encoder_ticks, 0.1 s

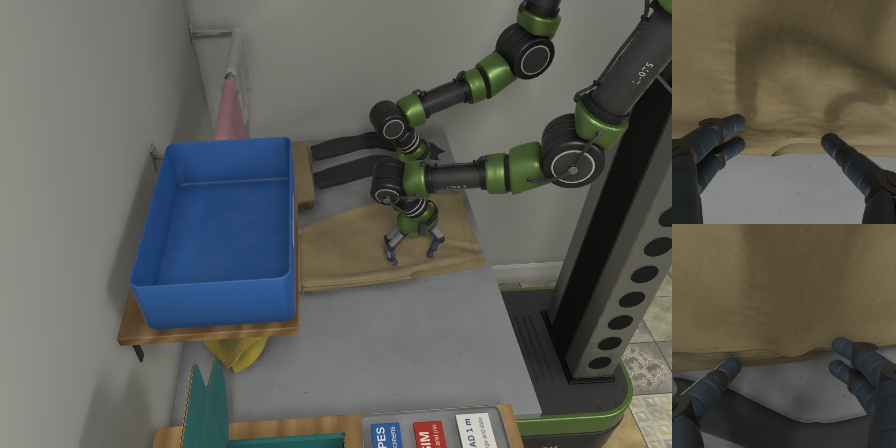R joints -13 5 71 1 -113 2, 407 -147 43, 5 0 -100, 98 19 5, 83, tips 0 -49 146, 12 52 147, -12 50 147. L joints -18 10 64 16 -109 25, 427 83 44, 4 0 -100, -99 -11 -4, 70, tips 0 44 145, 12 -44 147, -12 -44 146. Torso joints 758. Base. Camera 615 985 1001, -1 -73 -68, -100 5 -3
1900,2106,2855,2056,760,2075,83,0,-49,146,12,52,147,-12,50,147,1846,2167,2779,2226,810,2328,70,0,44,145,12,-44,147,-12,-44,146,758,0,0,2048

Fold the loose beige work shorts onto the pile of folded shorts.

1897,2198,2734,2082,783,2113,83,0,-51,146,12,50,147,-12,49,147,1857,2216,2711,2211,823,2301,77,0,48,145,12,-46,147,-12,-46,146,758,0,0,2048
